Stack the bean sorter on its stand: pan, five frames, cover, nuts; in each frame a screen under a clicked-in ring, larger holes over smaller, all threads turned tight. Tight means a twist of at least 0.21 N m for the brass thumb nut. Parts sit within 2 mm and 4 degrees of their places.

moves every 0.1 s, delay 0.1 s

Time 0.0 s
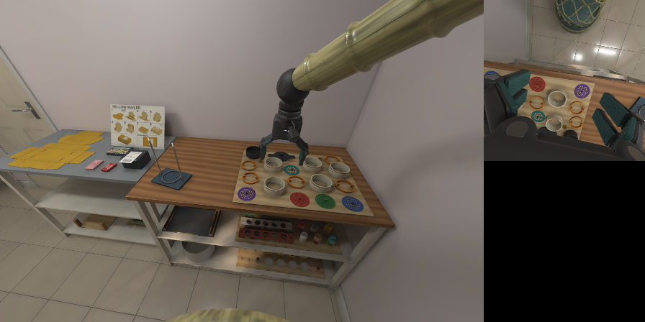C537 R539589371500600499404500527112e590471281 E515536

hold
B501500503
R500500500 B503500511
B507500523
R498501501 B510500534
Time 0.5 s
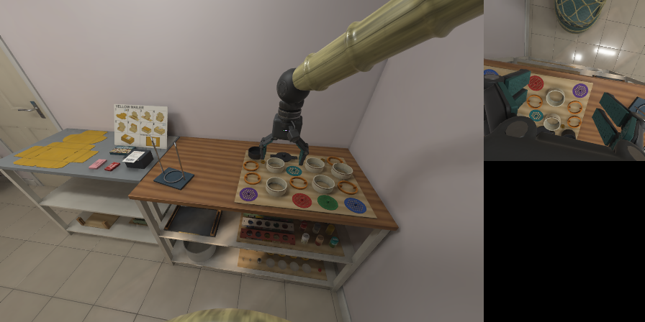C537 R539589372500600500404500527112e590471281 E515536

R498501502 B513501544
R498500501 B516501554
B518501561
B520501567
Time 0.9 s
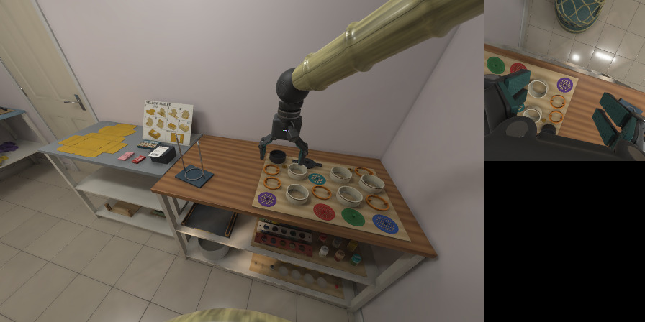C537 R538589372500600499404500527112e590471281 E515536

B522501573
B523502576
R498500500 B523502578
B523502576
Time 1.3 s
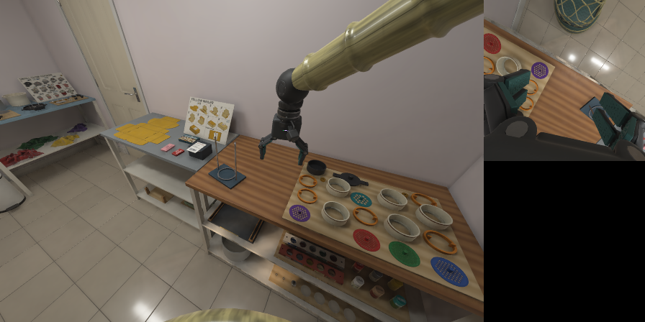C537 R538589371500600499404500527112e589471281 E515536

B523502574
B522502572
B520501566
R500500500 B517501558
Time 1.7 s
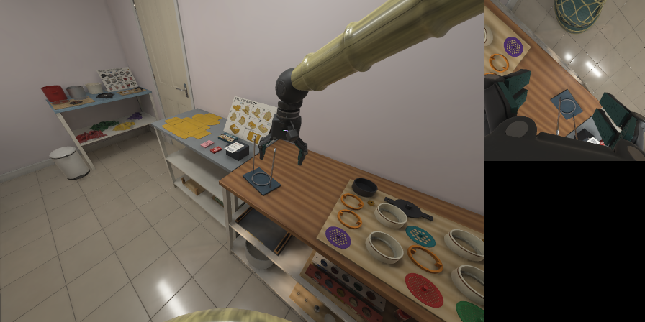C537 R538589371500600499404500527112e589470280 E515536

B515501551
B513501542
R501500500 B509501531
B506501520
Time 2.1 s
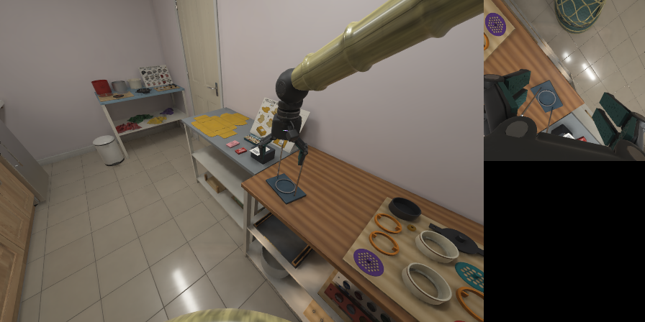C537 R538589371500600499404500527112e590470280 E515536

R501498497 B503500509
R501499498
hold
R500500500
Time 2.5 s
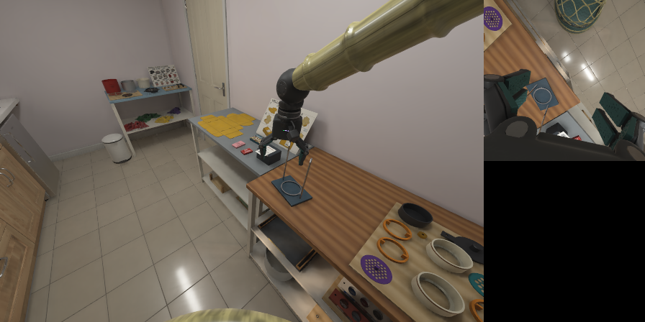C537 R539589371500600499404500527112e590471281 E515536

hold
hold
hold
E494501
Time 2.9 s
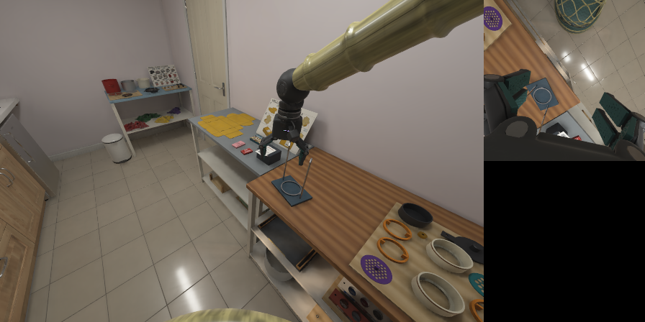C537 R539589371500600499404500527112e590470281 E515536

E474503
E443506
E409510
E381513
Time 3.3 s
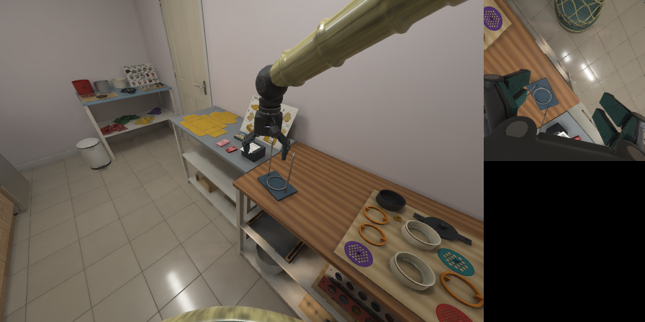C538 R510589376500600499400500507112e578470297 E504538

E364515
E361516
E372514
E395512
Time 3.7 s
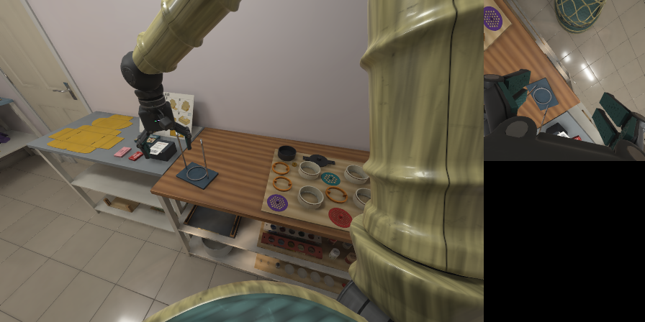C542 R428587355500600500413500451112e528469327 E470541

E429508
hold
hold
hold
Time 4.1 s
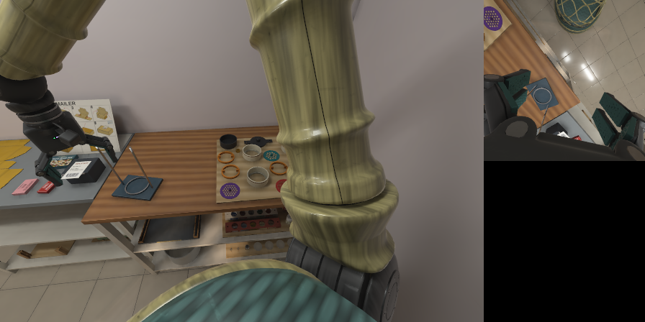C543 R400587333501600500427500431112e504468330 E456543

hold
hold
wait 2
R507505511500500500497
R514510524500500500492
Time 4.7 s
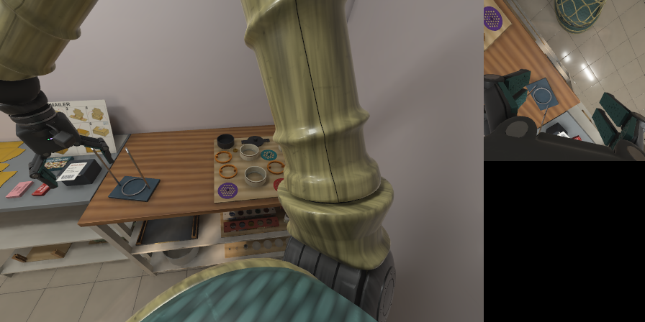C543 R401588335501600500428500431112e505468331 E456543

R520514535
R525517543500500500496e518509524
R526518545e520510526
R526518544500500500495e519510524
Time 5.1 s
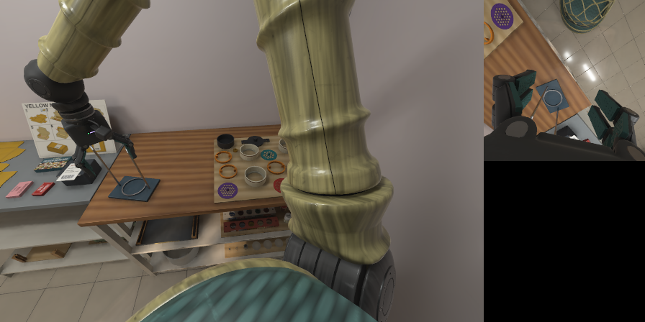C543 R411595352500600499428500431100e512472341 E456543

R526517544e519510523
R526518545501500500496e519512522
R526518545e518512521
R526518545501501500495e518513521
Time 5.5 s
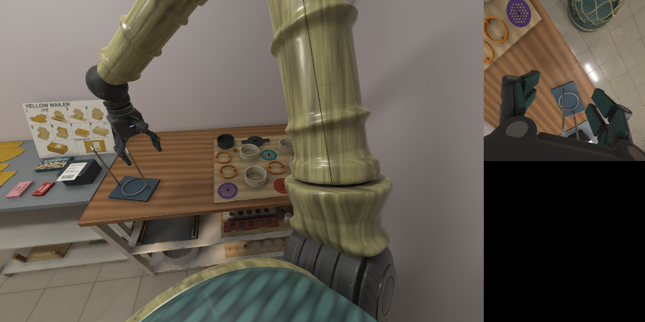C543 R423603371500600499428499431091e521477351 E456543

R526517544e517513520
R526518544501500500496e517515520
R526518545e517516520
R526518544501500499496e516516519
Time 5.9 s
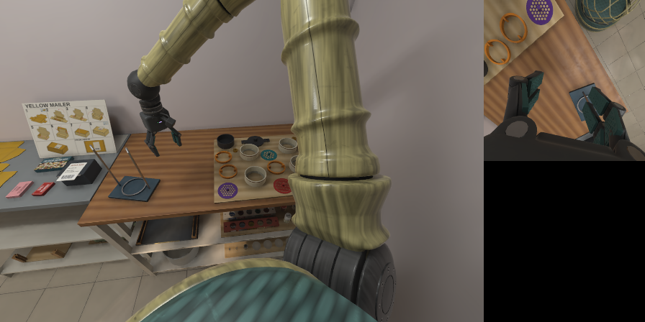C543 R434611391500600499428499431081e529484361 E456543

R526517544
R525517544500500500495
R525517544
R526518544501500500496e515519518
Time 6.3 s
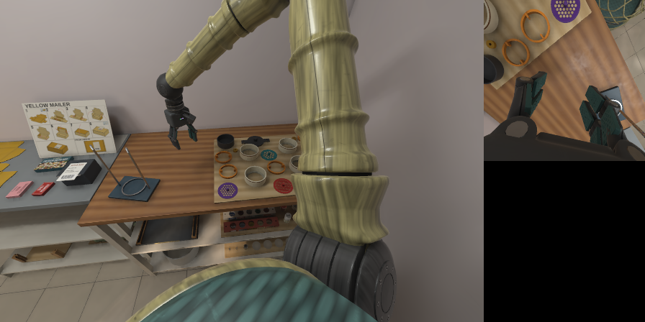C543 R446619411500600499428499431072e536493369 E456543

R526518544e515521518
R525518545501500500495e514521517
R526518544e513522516
R526517544501500500496e512522516
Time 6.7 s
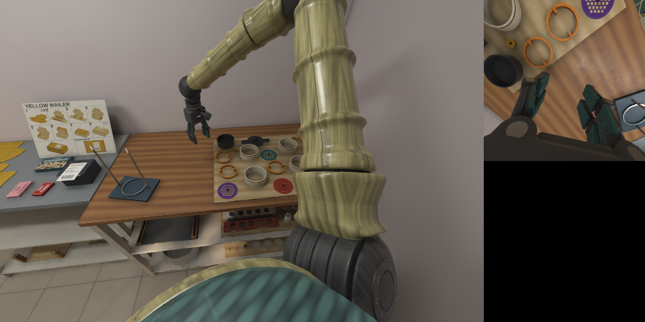C543 R458627430500600499428499431062e543502377 E456543

R526518544e511523516
R525517544501500500496e510524515
R525518544e508525514
R526518544501501500495e507525514
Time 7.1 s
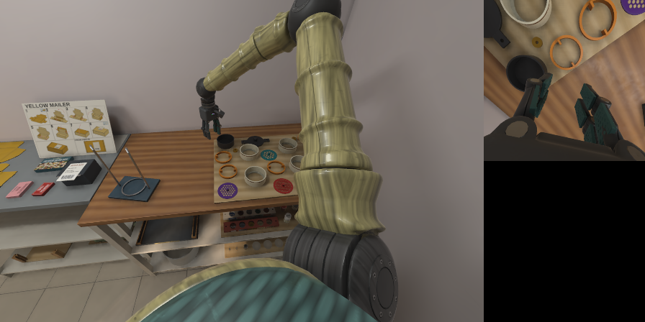C543 R469635450500600499428499431054e548513384 E456543

R526517543e506526514
R524516541501500500500e504525513
R519513534e502521510
R513509524
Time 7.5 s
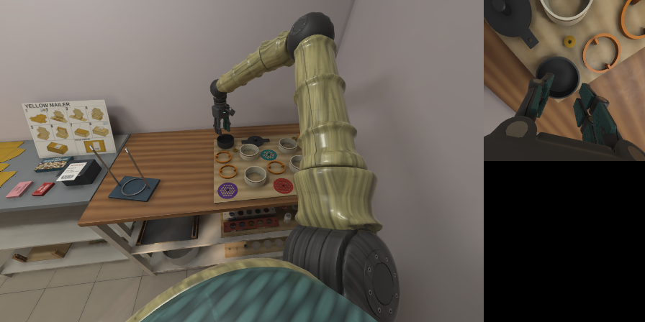C543 R480642468500600499427499431048e550525390 E456543

R507504512
R502500503501500500497
R499499499
hold
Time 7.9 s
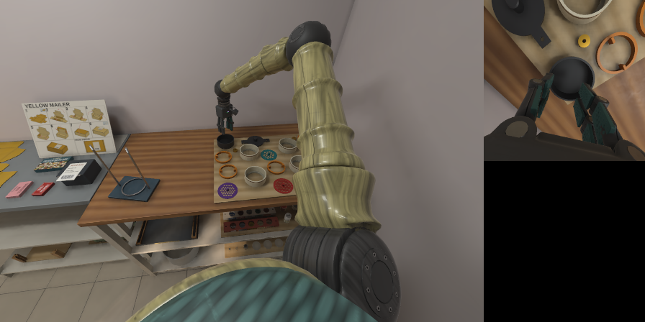C543 R482644471500600500428500431045e550527391 E456543

hold
hold
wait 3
R499498499
hold
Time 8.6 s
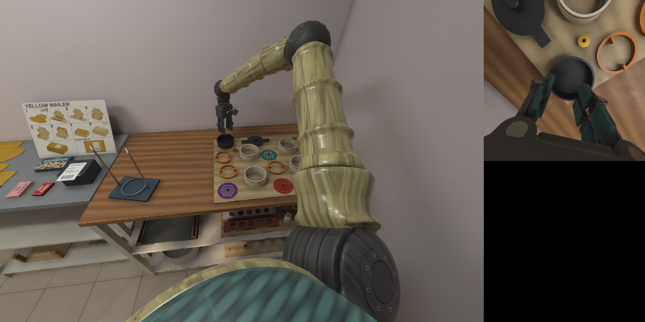C543 R482644471500600500428500431045e550526391 E456543

hold
hold
R498510492
R497520486
